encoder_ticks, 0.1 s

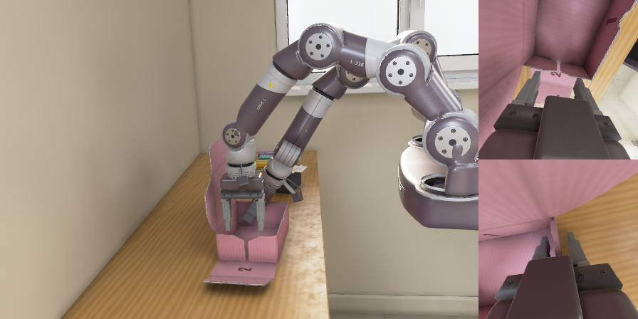R joints -16 22 71 55 -82 13 90, 556 -101 39, 53 -8 -84, 5 -99 12, 38. L joints -7 36 23 81 1 40 -77, 505 133 105, -1 -1 -100, -99 -13 1, 68. Torso joints 753. Base. Camera 186 1190 554, 28 -93 -25, -96 -28 -6
1869,2304,2854,2669,1111,2194,3070,38,1969,2458,2313,2969,2060,2501,1177,68,753,0,0,2048

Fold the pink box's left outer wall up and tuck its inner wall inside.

1875,2396,2615,2854,1257,2182,2939,38,2009,2444,2320,2985,2057,2497,1316,58,753,0,0,2048
